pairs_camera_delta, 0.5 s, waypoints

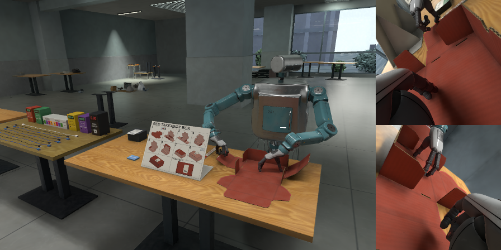R 225 205 1594, 11 98 14, 48 7 -88, 28, tips 16 17 107, 16 75 108, 6 43 74. L 486 264 1446, 0 96 28, 99 4 -16, 96, tips 14 14 122, 21 -106 124, 3 -105 124. Base. Camera 1451, -3 -96 -29

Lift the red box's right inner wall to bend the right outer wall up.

R: position x=+12 y=-13 z=-12 rotation rx=+0.0 ry=+0.2 rz=-0.5 grip=-5 thumb thumb_x=+4 thumb_y=+6 thumb_z=-3 index index_x=+0 index_y=+0 index_z=+0 middle middle_x=+0 middle_y=+0 middle_z=+0 | L: position x=+3 y=+11 z=+6 rotation rx=+0.6 ry=+1.0 rz=-2.2 thumb thumb_x=+1 thumb_y=-2 thumb_z=+1 index index_x=+0 index_y=+0 index_z=+0 middle middle_x=+1 middle_y=-3 middle_z=+1 | base forward=+0 left=+0 turn_left=+0.0
